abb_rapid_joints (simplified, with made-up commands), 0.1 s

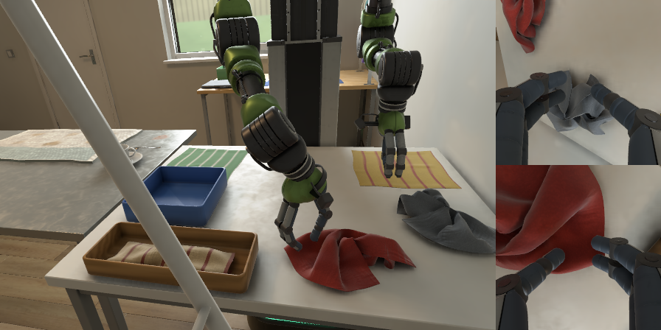R joints -21 28 45 37 -81 65, 555 26 46, 10 1 -99, 58 -81 5, 29, tips 0 -24 145, 12 22 147, -12 22 147. L joints 0 -24 115 0 -101 0, 355 221 102, 50 0 -87, -87 0 -50, 26, tips 0 22 145, 12 -21 146, -12 -21 147. Torso joints 760. Base. Camera 1071 42 451, -88 -21 -42, -19 98 -7
T_ROB_R: MoveAbsJ [-20.8,28.1,44.8,37.2,-81.3,64.8], v10, fine, tool0;
T_ROB_R: g_MoveTo 29.2;
T_ROB_R: Set_thumb [0.0,-23.8,145.5];
T_ROB_R: Set_index [11.5,22.5,146.7];
T_ROB_R: Set_middle [-11.5,22.4,146.8];
T_ROB_L: MoveAbsJ [0.2,-24.2,115.0,0.2,-100.8,0.0], v10, fine, tool0;
T_ROB_L: g_MoveTo 26.3;
T_ROB_L: Set_thumb [0.0,22.4,145.3];
T_ROB_L: Set_index [11.5,-20.7,146.4];
T_ROB_L: Set_middle [-11.5,-21.3,146.7];
Set_torso [760.0];
Set_base [0.0,0.0,0.0];

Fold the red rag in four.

T_ROB_R: MoveAbsJ [-20.9,28.7,43.1,37.3,-80.3,64.1], v80, fine, tool0;
T_ROB_R: g_MoveTo 29.7;
T_ROB_R: Set_thumb [0.0,-24.1,145.6];
T_ROB_R: Set_index [11.5,22.8,146.8];
T_ROB_R: Set_middle [-11.5,23.4,147.1];
T_ROB_L: g_MoveTo 26.7;
T_ROB_L: Set_index [11.5,-20.8,146.3];
T_ROB_L: Set_middle [-11.5,-21.7,146.7];
Set_base [0.0,-0.1,0.0];
